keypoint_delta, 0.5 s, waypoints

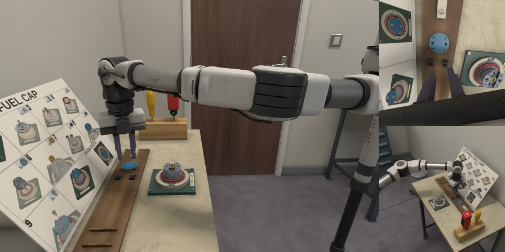R -174 301 555, 1 100 -1, 94 -1 34, 25. Camera 385, 0 37 93, 100 1 0

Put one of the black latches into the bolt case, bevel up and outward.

R471544502494501515499501487
